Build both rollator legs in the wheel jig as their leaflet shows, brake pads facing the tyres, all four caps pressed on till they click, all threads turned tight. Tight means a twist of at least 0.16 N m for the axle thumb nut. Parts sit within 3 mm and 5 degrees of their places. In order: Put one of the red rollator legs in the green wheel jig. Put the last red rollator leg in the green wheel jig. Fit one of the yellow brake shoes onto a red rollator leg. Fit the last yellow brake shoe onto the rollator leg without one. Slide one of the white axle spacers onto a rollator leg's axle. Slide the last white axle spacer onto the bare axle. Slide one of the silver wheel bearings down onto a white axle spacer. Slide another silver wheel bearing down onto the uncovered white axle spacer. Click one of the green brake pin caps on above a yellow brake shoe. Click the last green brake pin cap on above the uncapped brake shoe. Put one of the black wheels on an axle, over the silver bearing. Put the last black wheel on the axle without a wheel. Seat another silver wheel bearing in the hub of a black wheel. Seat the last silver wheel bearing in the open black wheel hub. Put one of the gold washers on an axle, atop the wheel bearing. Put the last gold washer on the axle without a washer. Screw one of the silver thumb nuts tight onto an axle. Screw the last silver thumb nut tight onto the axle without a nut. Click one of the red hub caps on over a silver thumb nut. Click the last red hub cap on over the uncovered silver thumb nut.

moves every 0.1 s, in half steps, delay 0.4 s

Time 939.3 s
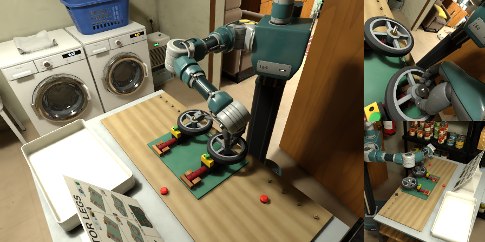C539 R534646402501600501528499596032t515523624i523570625m506571625r490540566l478539560e495582446

R502500501498512501500t500499500i500499499m500496500
R502500499498526501500t500502500i500497499m501500500e491494511
R502500499500544500500t501509498i499494498m500497499r500501499l501500499
R502500499500570500500t501516496i499490498m500494498r500500497l501500497
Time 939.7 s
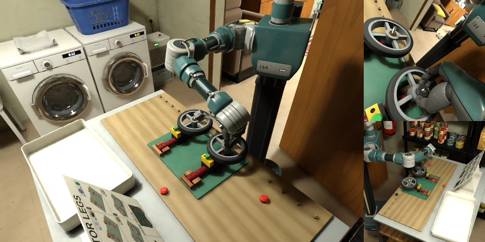C539 R534646402500600501531499595023t515527624i524564626m506566625r490540566l478539560e495582446

R502500499500594500500t501516496m499492497e454504559
R502500499498608501500t501515495i498491497m499491496r500500497
R502500499498610501500t502517495i498490496m499490496r500500497l501500497e449494583
R500500500498610501500
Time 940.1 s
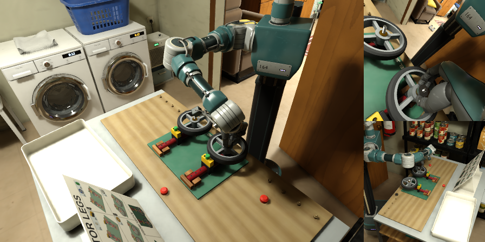C539 R534646402500600501549499587021t515528624i524562625m507565625r490540566l479539559e493582449

R499500498498610501500t502516495r500500497e459482591
R499500498498606501500r500500497l500500498
R499498498498600501500e482458568
R499498498496588501500
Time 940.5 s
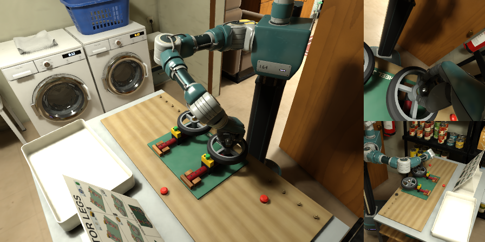C539 R534646402499600501591500541018t515529624i524561626m506565625r490540563l479539557e483582463

R499498498496570501500i497489497r500501498l500501499e502446530
R499498498498556501500e512436513
R498498499499552502500
R498500501499550502500t500516495m500492497r500501499l500501499e516448499
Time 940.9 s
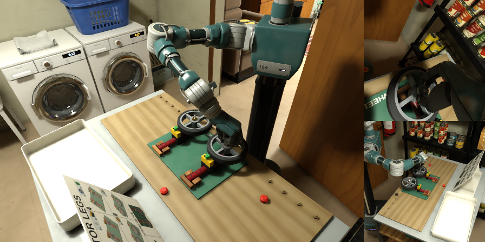C539 R534646402500600502590501456018t516530624i525561625m506565625r490540559l479539553e476576479

R499500502501550502500e505482503
R499500502501550502500e491520507
R500500500499552502500r499501499l500501499e483546507
R500500500499556502500e483560499
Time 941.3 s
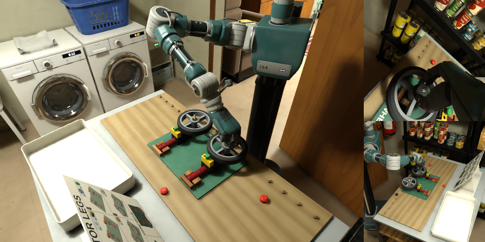C539 R534646402500600501561501421018t517529624i524561626m506564625r490541558l479540552e479563482

R500500500501574502500
R500500500501588502500
R500500500499576502500
R500500500499554502500
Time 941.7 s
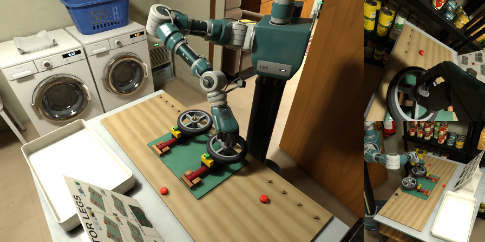C539 R534646402500600501529501404018t516529624i524561626m506564625r490541557l478541551e478565483

R501498502501540502500
R501500502501536502500t500518494m500493497r500501499
R501500502500536500500
R502500501500538500500
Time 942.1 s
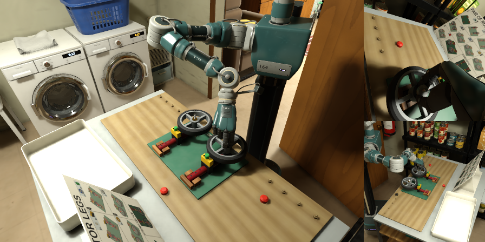C539 R534646402500600501474501403018t516528624i524560626m506564625r490542556l478542551e478571476

R502500501502538501500e521494463
R502500501502536501500t500515496i498492497m500494498
R502500501502536501500t500512497i498494497m500496498
R501500504500536500500
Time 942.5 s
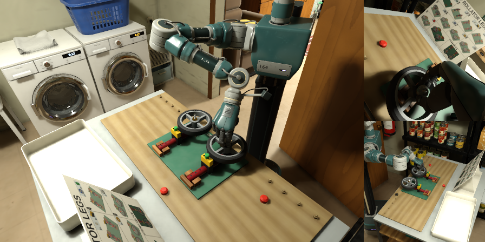C539 R534646402500600500448500415018t515528624i524560626m506563625r490542556l478542551e481572468

R503500503500536500500
R503500503500540500500i499493498e524504466
R502500501501564502500
R504500501501588502500e550490440
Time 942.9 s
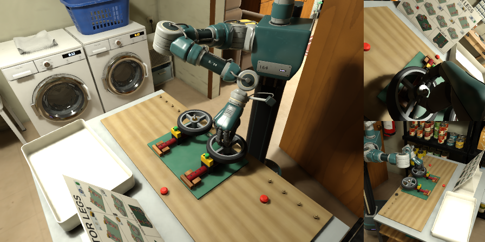C539 R534646402500600501427500432019t514528624i524560625m506564625r490543556l478542551e485572461

R506500500502590499500e559462446
R506498500500578500500t503513497i498492498m500493498e557448459
R505498503500548500500t503515496i498490497m500491497
Rt503516495i498489496e514488492
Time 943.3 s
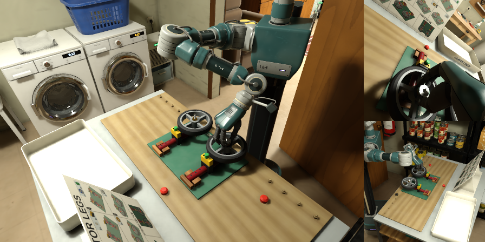C539 R534646402500600500408500461019t514528624i524560625m506565625r490543556l478542551e490573453

R501498504500502500500
R502498501
Rt502514496i498492497m499493497
R502498501500494500500t501505499i499497499m500497499
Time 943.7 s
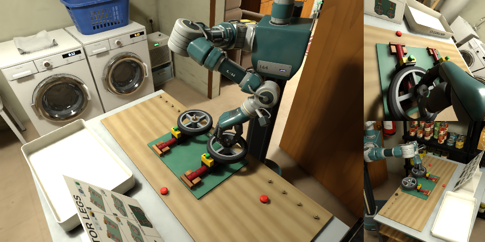C539 R534646402500600501401500514019t514529624i524561626m506565625r490543556l478542551e501566445

R502498501500490500500t500499500i500501500m500501500
R502498501500480500500t500499500i500501500
R502500501500466500500t500498500i500502500m500502500
R502500501500438500500t499498500i500502500m500503500
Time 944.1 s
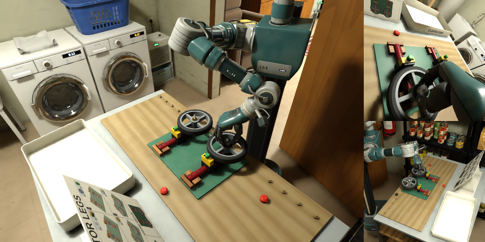C539 R534646402500600501401500516019t515529624i524561625m506565625r490543556l478542551e501565445

R501498502500410500500t499496500i500505500m500505500r500500501l500500501e464480548
R501498502500394500500t499496500i500507500r500500503l500499504
R502498501500390500500m500502500r500497505l500499503e442486581
R502500499500388500500t500499500r500498506l501498505
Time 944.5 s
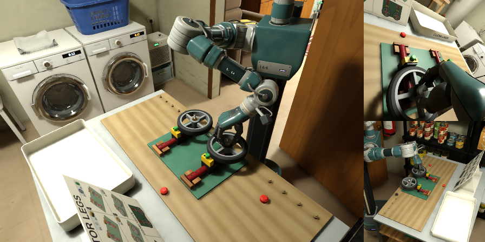C539 R534646402500600501400500505022t515527624i524563626m506566625r490543556l478542551e500564446

R504498499500388500500t501501500r500499503l501499502e442504597
R502498501499390498500r500500502e453504597
R502498499498394499500r500500502l500500502
R502498499498404499500l500500503e483486559
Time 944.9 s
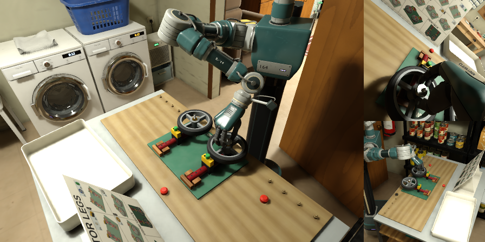C539 R534646402500600501418501443032t514523624i524568626m506570625r490542558l478541553e491561459

R504498499499416498500r500500502l500500502
R504496499499430498500r500500502l500500502e522448504
R501496498498446499500r500500502e515472500
R501496496498456499500r500500502l501500501e488522510
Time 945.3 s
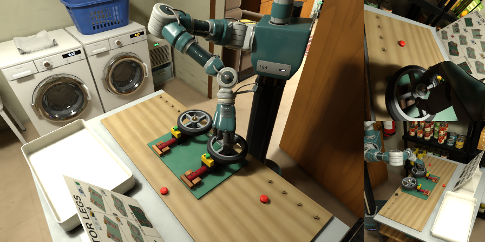C539 R534647402499600502494502400032t515523624i524570626m506570625r490540562l478540556e481561477

R501500498500458500500l501499501e464570519
R500502500500450500500
R501500502500442500500
R504498501499436498500
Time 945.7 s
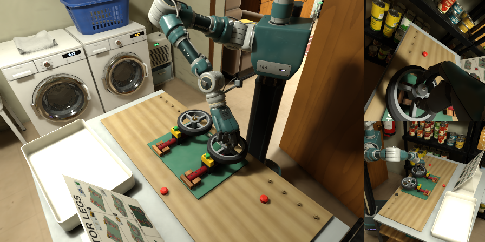C539 R534646402499600502541502409032t515523624i524571626m506570625r490540565l478540559e483553480

R506498500500428500500e495554476
R504500501500410500500
R504500499500396500500e518542432
R504500499500390500500
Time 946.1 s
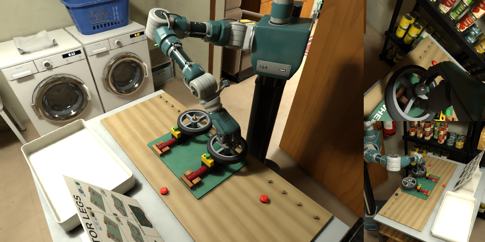C539 R534646402499600501573501432032t515523624i524571626m506570625r490540566l479539560e477568482

R504500501500390500500e541516411
R504500501502388499500
R502500501501390502500e553506416
R502502501501396502500
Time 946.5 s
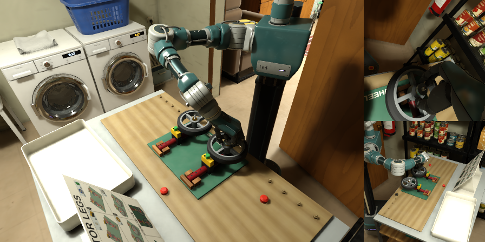C539 R534646402500600501599501489032t515523624i524571626m506570625r490540566l479539560e478579473

R502500501501408504500e548498441
R502500501501426504500
R500498500499450502500
R500500500501476502500
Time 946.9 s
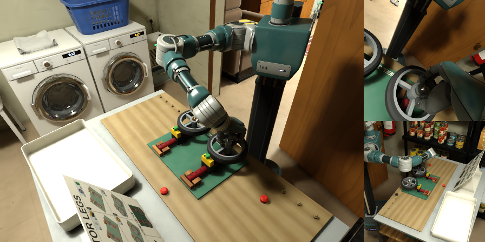C539 R534646402501600500577499564032t515523624i524571626m506570625r490540566l479539560e487582456

hold
R502500501
hold
R504500501t500504500i500495500m500496500
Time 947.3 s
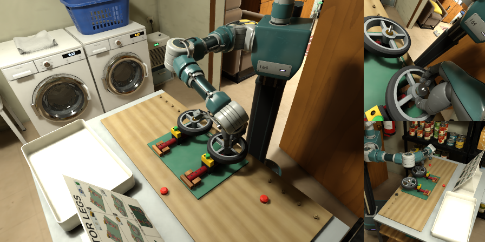C539 R534646402501600501532499595032t515523624i524571626m506570625r490540566l479539560e495582447

R506500500498502501500t500505500m500495500
R507500502i500494500
R505498503498504501500t500504500i500499500m500495500e500494500
R502498501498506501500t500504500m500495500
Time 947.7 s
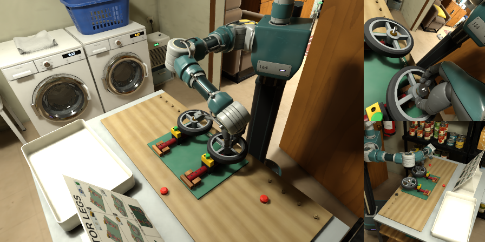C539 R534646402500600501530499596032t515523624i524570626m506570625r490540566l479539560e495582446

R502500499500510500500t500499500m500495500
R502500499500520500500t500506499i499494499m500497499r500500499l500500499
R502500499500536500500t501517495i498489497m499493496r500500497l500500498
R501500502500556500500t502525491i498486496m499490494l501500497e475504528
